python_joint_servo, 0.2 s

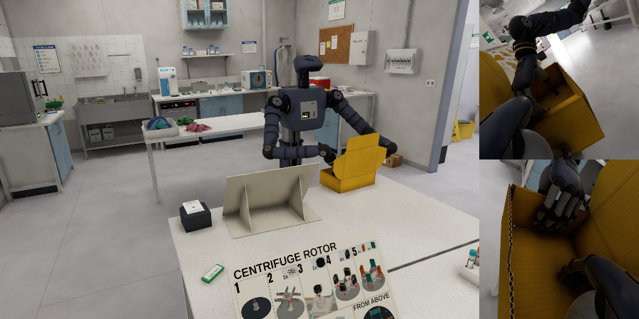R joints 39 25 -51 93 55 -63 -11, 521 -33 16, -5 4 -100, 53 85 1, 82, tips 14 -1 125, 21 95 125, 5 97 124, -13 97 121, -27 94 107. L joints 34 32 -37 78 99 -78 -69, 496 119 29, -14 -34 -93, -4 94 -34, 6, tips 16 -36 123, 20 -57 124, 4 -57 124, -12 -59 120, -27 -65 109. Torso joints 724. Base. Camera 1778 -1067 726, -89 31 -34, 34 94 -5
right.servo_j([0.673, 0.444, -0.896, 1.616, 0.966, -1.102, -0.200])
right.gripper.move(0.082)
right.move_thumb(0.014, -0.001, 0.125)
right.move_index(0.021, 0.095, 0.125)
right.move_middle(0.005, 0.097, 0.124)
right.move_ring(-0.013, 0.097, 0.121)
right.move_little(-0.027, 0.094, 0.107)
left.servo_j([0.594, 0.555, -0.637, 1.355, 1.730, -1.354, -1.206])
left.gripper.move(0.006)
left.move_thumb(0.016, -0.036, 0.123)
left.move_index(0.020, -0.057, 0.124)
left.move_middle(0.004, -0.057, 0.124)
left.move_ring(-0.012, -0.059, 0.120)
left.move_little(-0.027, -0.065, 0.109)
torso.move(0.724)
base.move(0.000, 0.000, 0.000)

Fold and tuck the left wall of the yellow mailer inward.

right.servo_j([0.663, 0.442, -0.901, 1.590, 0.972, -1.093, -0.215])
right.move_thumb(0.015, -0.001, 0.125)
right.move_middle(0.004, 0.096, 0.125)
right.move_little(-0.027, 0.096, 0.106)
left.servo_j([0.616, 0.555, -0.656, 1.357, 1.699, -1.347, -1.139])
left.gripper.move(0.000)
left.move_thumb(0.018, -0.066, 0.109)
left.move_index(0.020, -0.046, 0.119)
left.move_middle(0.005, -0.053, 0.122)
left.move_ring(-0.012, -0.058, 0.120)
left.move_little(-0.027, -0.062, 0.109)
